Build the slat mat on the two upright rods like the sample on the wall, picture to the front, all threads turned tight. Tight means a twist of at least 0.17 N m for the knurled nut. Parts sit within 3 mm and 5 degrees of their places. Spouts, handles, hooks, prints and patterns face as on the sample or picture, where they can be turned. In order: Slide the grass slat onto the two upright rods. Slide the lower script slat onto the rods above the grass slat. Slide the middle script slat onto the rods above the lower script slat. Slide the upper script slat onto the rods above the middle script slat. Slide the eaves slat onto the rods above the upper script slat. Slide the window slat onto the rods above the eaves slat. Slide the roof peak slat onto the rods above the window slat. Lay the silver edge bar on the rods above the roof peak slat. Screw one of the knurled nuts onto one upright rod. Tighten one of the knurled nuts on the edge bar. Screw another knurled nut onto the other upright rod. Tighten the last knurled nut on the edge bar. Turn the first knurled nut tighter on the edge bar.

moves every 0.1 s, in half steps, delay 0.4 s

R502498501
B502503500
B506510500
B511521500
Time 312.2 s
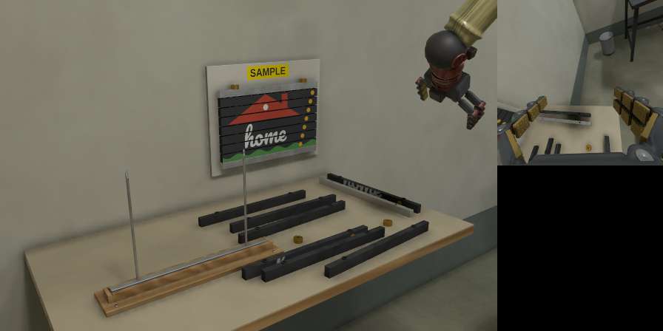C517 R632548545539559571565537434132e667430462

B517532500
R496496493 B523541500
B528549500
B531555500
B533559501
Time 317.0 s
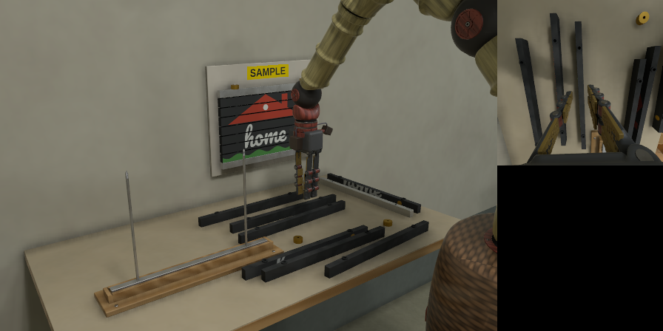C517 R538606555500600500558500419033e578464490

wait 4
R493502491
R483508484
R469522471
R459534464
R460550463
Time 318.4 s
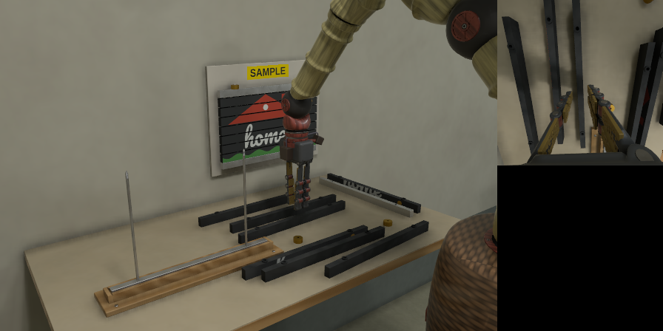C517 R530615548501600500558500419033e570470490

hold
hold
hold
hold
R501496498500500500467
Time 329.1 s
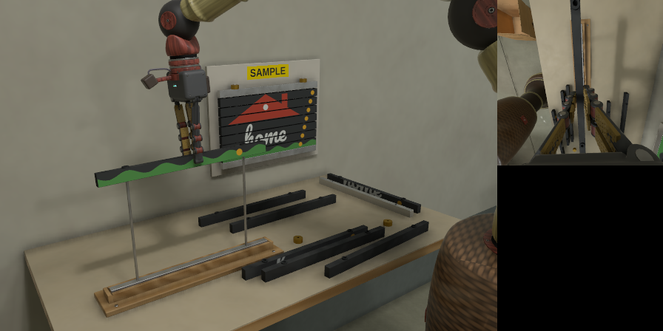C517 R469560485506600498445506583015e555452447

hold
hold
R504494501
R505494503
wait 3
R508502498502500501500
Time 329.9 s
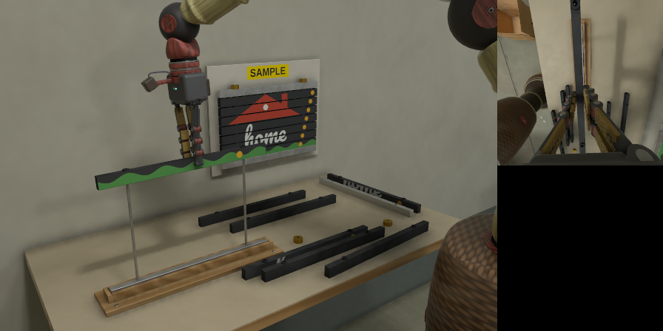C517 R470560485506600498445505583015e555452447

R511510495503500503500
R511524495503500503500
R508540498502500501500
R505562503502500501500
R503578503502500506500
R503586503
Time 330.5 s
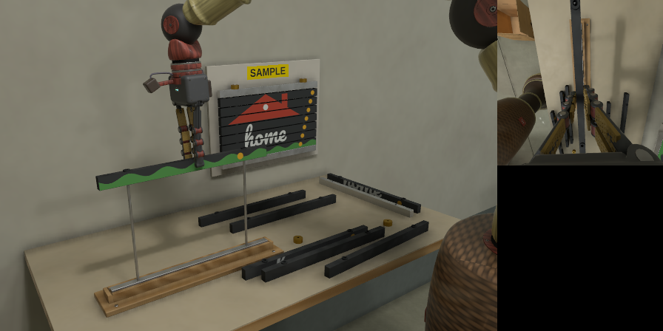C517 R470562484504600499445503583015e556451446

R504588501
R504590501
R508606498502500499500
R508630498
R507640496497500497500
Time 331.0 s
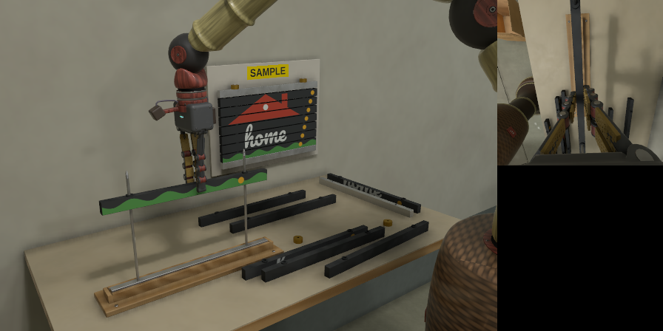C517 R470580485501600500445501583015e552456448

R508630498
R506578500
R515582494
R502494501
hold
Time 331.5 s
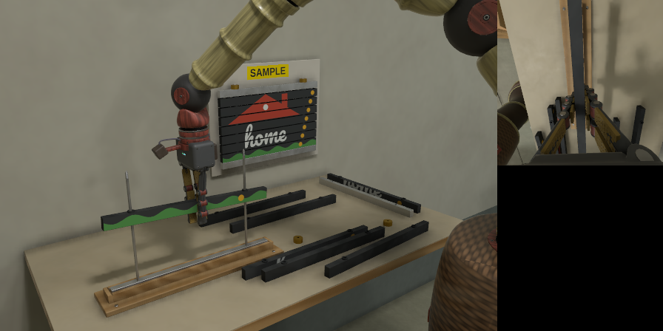C517 R469601485502600501445500583012e543467452

R501494504500500500500
hold
R504494499
hold
R505492496
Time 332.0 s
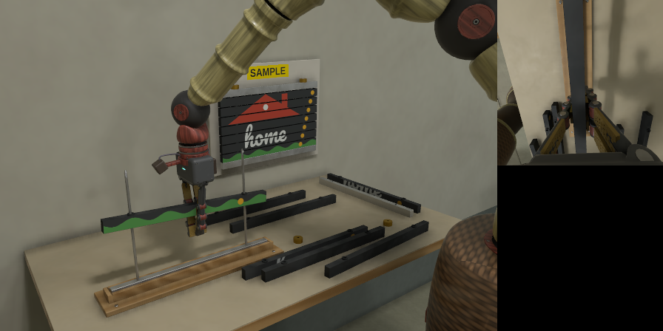C517 R469604486501600501445500583011e543468452

R507492496
R507492494
R507494494500500500520
hold
hold
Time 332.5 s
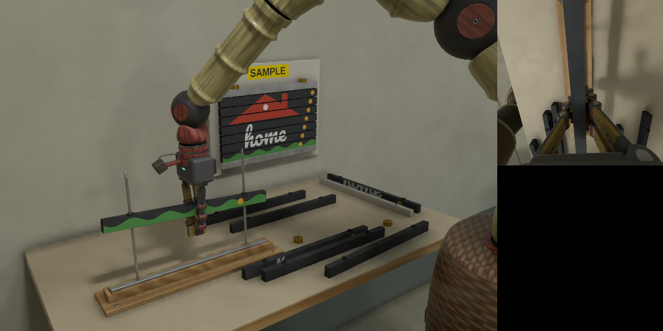C517 R469604485501600501445500583011e543467452

R504494499
hold
hold
hold
hold
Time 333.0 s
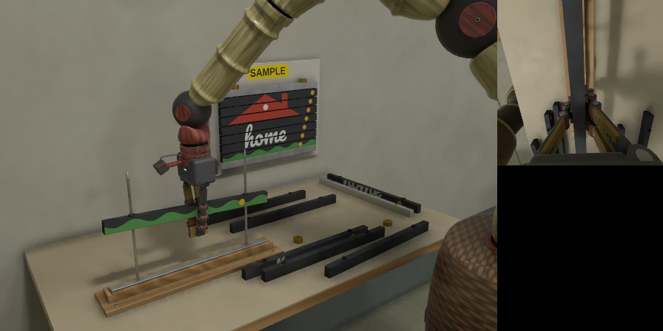C517 R470604484501600501445499583011e544466451

hold
hold
hold
hold
hold
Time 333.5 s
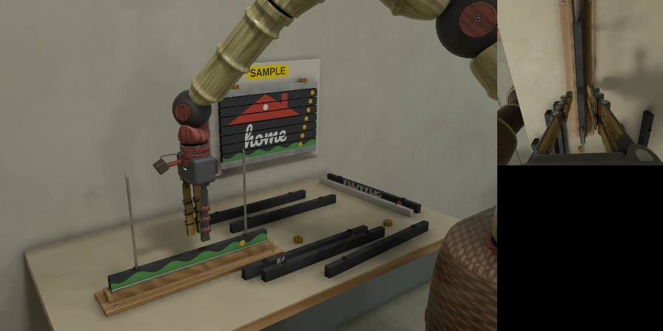C517 R470604484501600501445500583033e544466451

hold
hold
R502486499
R502474499
R502458501
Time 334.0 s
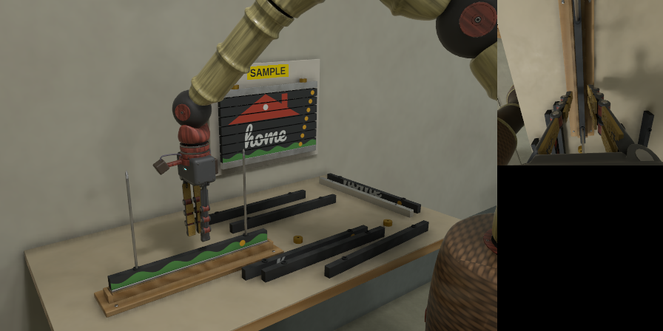C517 R470604484501600501445500583033e544466451

R505450505
R506448521
R510454543500500500496
R518460572500498500500
R524460591500496500500
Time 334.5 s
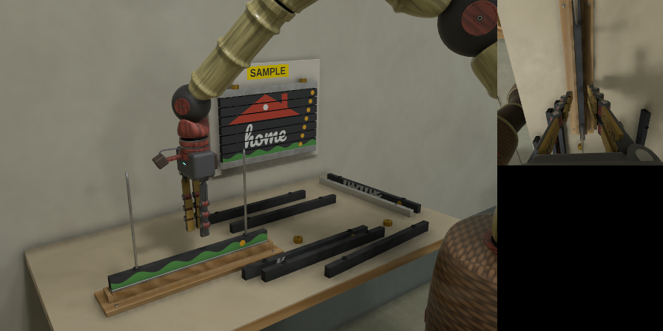C517 R470598484501600501445499583033e546463450

R533460603500494500500
R542466603500492500500
R552474602500490500500
R559482598500486500500
R569492590502482499500
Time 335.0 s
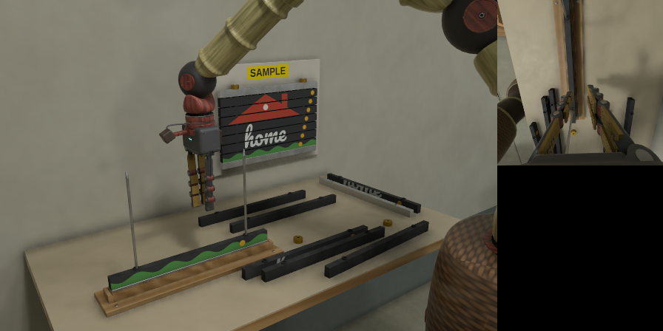C517 R474588500501600501443500582029e552461458

R578500584502480499500
R588508575502476499500
R593512571500474500500
R597516564500472500500
R598520559502472499500
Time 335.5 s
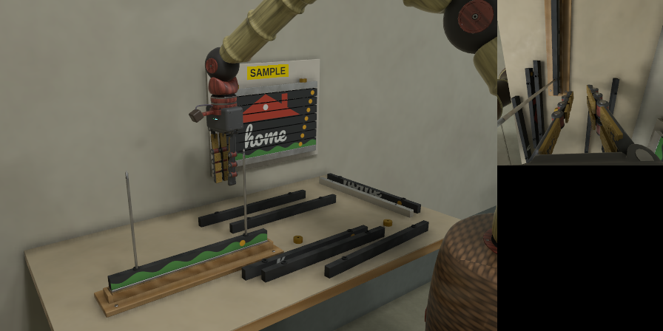C517 R488584525501600501434500575029e560460469

R599522555502470499500
R598522553502470499500
R598520553502468499500
R599518555502466499500
R599516557499464498500
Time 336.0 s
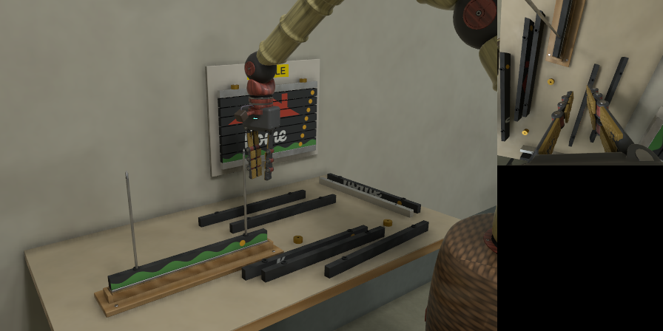C517 R512588542500600501418500557029e571459477

R598514559499464498500
R595512562501464498500
R595510562502462499500
R595510562502462499500
R595510562502462499500
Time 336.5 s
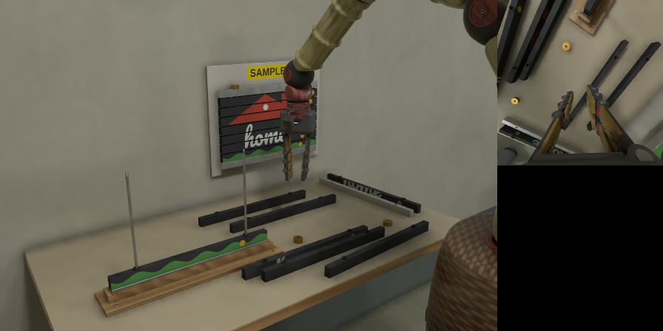C517 R537594556499600500405499530029e582460486

R596514560501464498500
R596514558501464498500
R595516556501464498500
R595516556502464499500
R597516556502464499500
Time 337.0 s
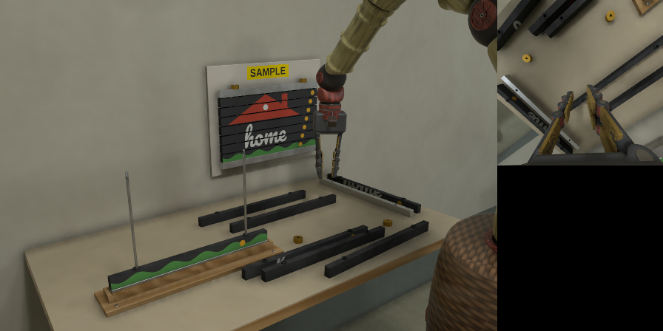C517 R561598573499600500400499497029e593465496

R595516556502466499500
R589514556501468498500
R581512552501472498500
R566508543502476499500
R551504533502482499500
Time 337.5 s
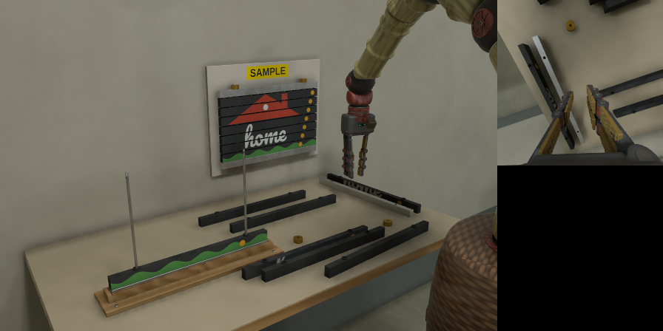C517 R586603588499600500406499466029e605472506

R533502520501488498500
R520498513
R510496506502498499500
hold
hold
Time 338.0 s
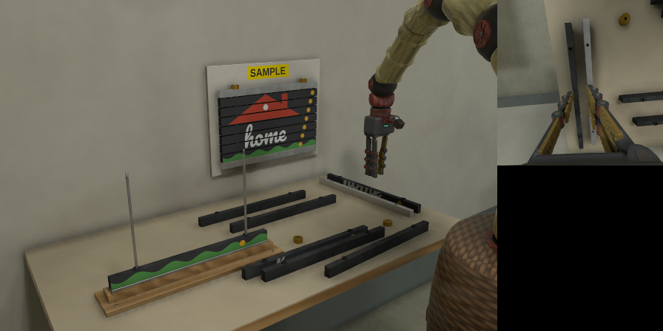C517 R604606600499600500415499447029e613480512

hold
hold
hold
R499496496
R498496494
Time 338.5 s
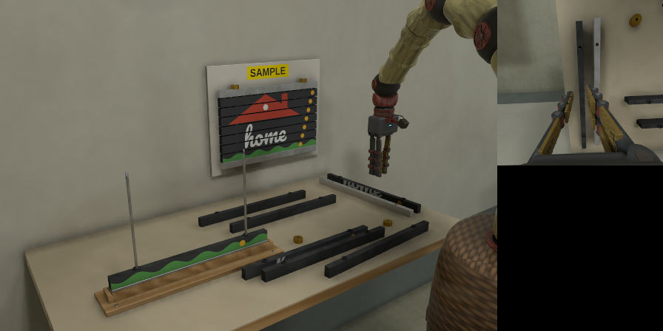C517 R606606601500600500416500445029e614480513

R498496494
hold
hold
hold
hold
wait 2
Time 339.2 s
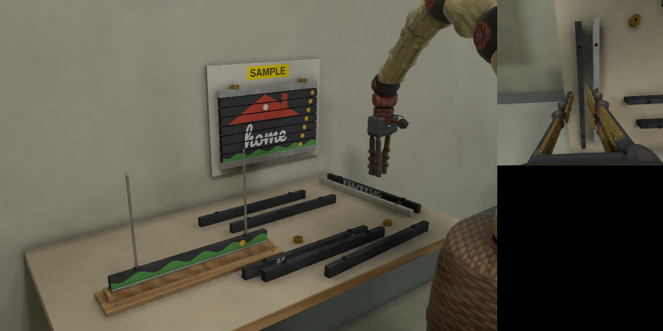C517 R605606601500600500416500445029e613480512

hold
R493500506
R487508514
R475522530
R468534540
R468546540
R477554529
R489552513
R497542503
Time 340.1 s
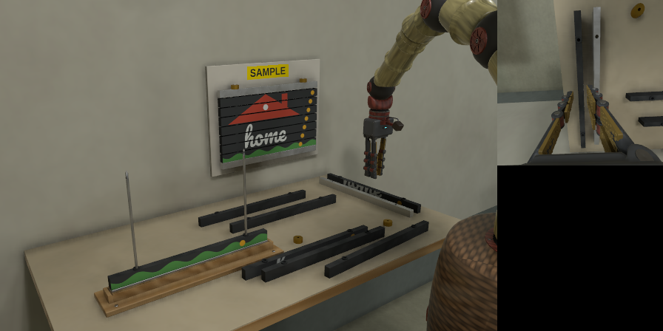C517 R601611607500600500416500445029e611488517

R499528496
R501516496
hold
hold
R499496498
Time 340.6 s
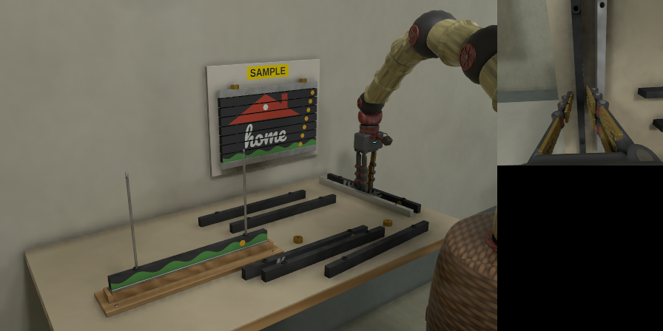C517 R598624611500600500416500445029e609500522

hold
R499496498500500500471
hold
hold
hold
hold
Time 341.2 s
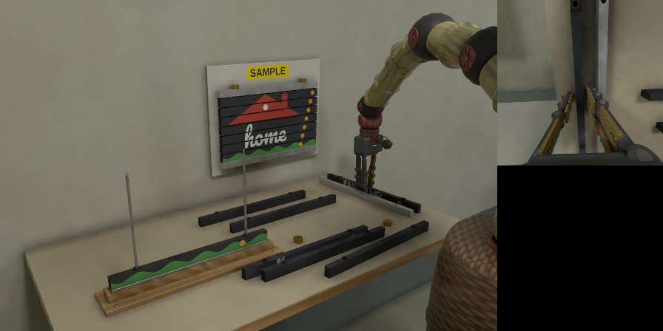C517 R598625611500600500416500445029e609500522

hold
hold
hold
hold
hold
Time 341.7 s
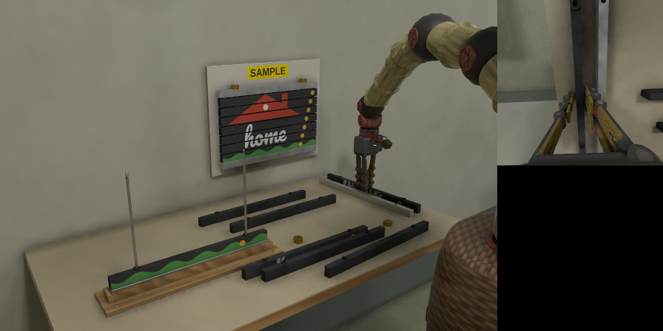C517 R598625612500600500416500445017e609500522

hold
hold
R501486498
R501472498
R501452498
R498442494
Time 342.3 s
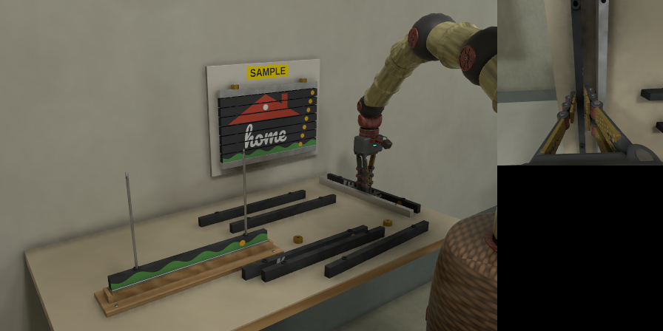C517 R597625612500600500416500445015e609500522

R487440483500496500500
R472446466500492500500
R454446449499486498500
R440442436499482498500
R432438428498478501500
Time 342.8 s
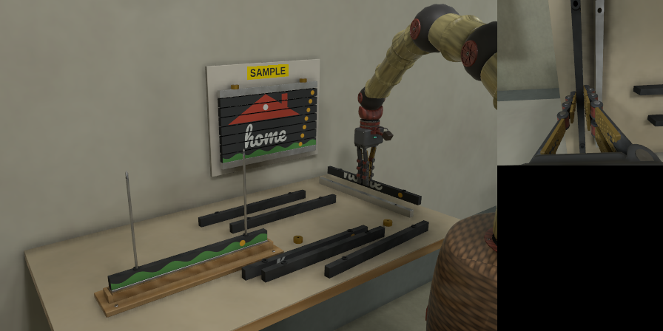C517 R597615611499600500417500445015e609493519

R430438422498478501500
R430440422498478501500
R430440422498478501500
R428442423498478501500
R428444421498476501500
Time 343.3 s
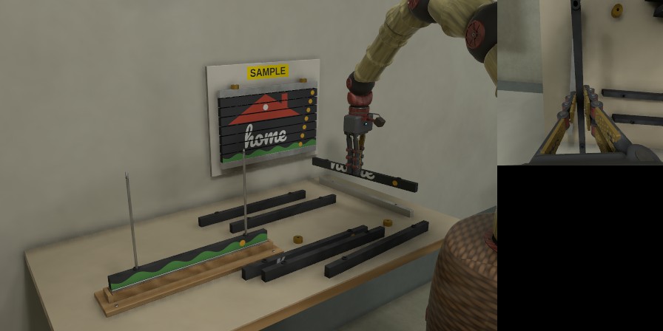C517 R582602595500600501427500432015e602476507

R428442421498476501500
R428442421498476501500
R428442421498478501500
R427444419498476501500
R429444418498476501500
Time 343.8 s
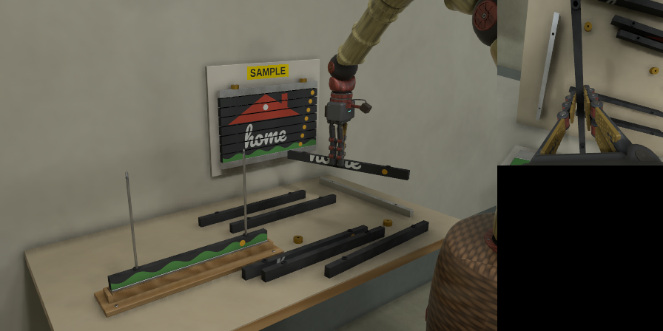C517 R563588576500600501442501418015e594461492

R429444418500476500500
R429444418500474500500
R429444418498474501500
R431446418498472501500
R431446418498470501500
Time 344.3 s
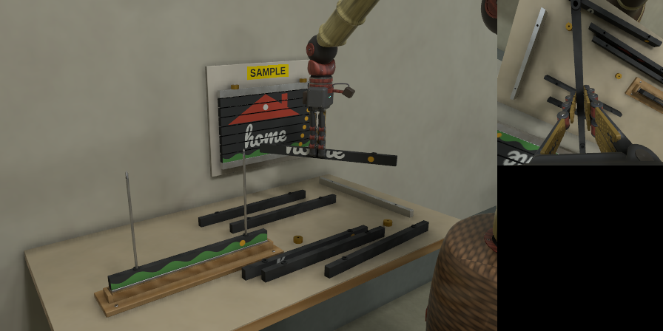C517 R545574556500600501460501408015e589450477

R432444415498466501500
R431444418498464501500
R428444421498462501500
R424446424500462500500
R422448422500464500500
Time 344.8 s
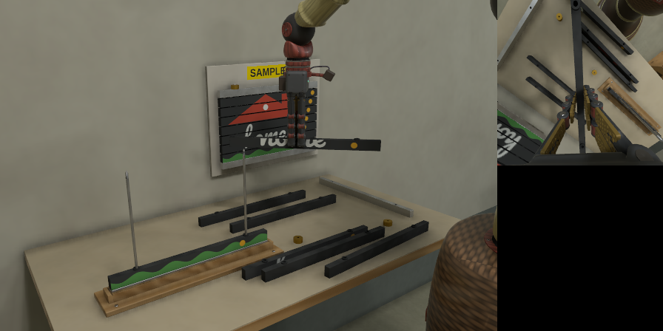C517 R527562535500600501486501401015e586443462

R423454420498464501500
R423462420498466501500
R423470418498468501500
R422478416498470501500
R424482416499470502500
